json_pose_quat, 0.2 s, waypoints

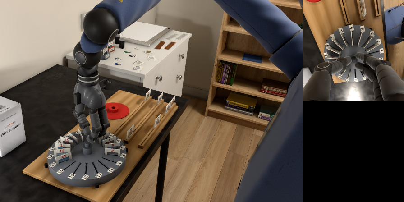R 639 167 112, 0 0 -100, -99 14 0, 11, tips 0 -17 177, 15 16 178, -15 16 178. Camera 64 755 700, 45 -74 -50, -83 -55 7
{"arm": {"position": [0.639, 0.167, 0.112], "rotation": [0.000, 0.656, -0.755, -0.002], "gripper": 0.011, "thumb": [0.000, -0.017, 0.177], "index": [0.015, 0.016, 0.178], "middle": [-0.015, 0.016, 0.178]}}

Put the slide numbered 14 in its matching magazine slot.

{"arm": {"position": [0.623, 0.111, 0.111], "rotation": [0.002, 0.697, -0.717, 0.001]}}
